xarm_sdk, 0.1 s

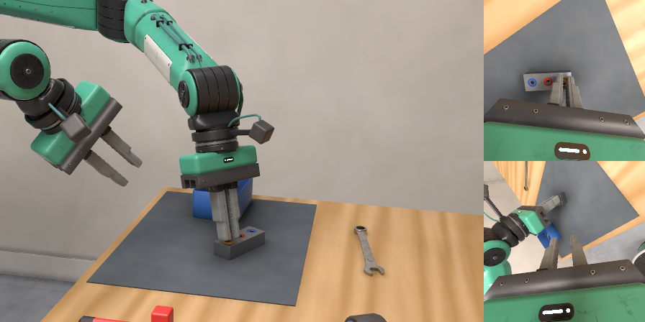R 632 -121 148, 43 57 -70, -41 -57 -71, 22. L 759 -36 39, 20 -16 -97, -61 -79 0, 7. Camera 989 -940 424, -22 93 -28, 97 24 3
right.set_servo_cartesian([632.4, -120.6, 147.8, -134.5, -0.5, -36.3])
right.set_gripper_position(167)
left.set_servo_cartesian([759.0, -35.9, 39.3, -179.9, -14.9, -37.8])
left.set_gripper_position(51)

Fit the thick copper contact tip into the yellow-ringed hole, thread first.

right.set_servo_cartesian([632.9, -120.4, 147.4, -134.5, -0.5, -36.3])
left.set_servo_cartesian([759.0, -36.2, 38.1, -180.3, -14.5, -37.7])
left.set_gripper_position(128)
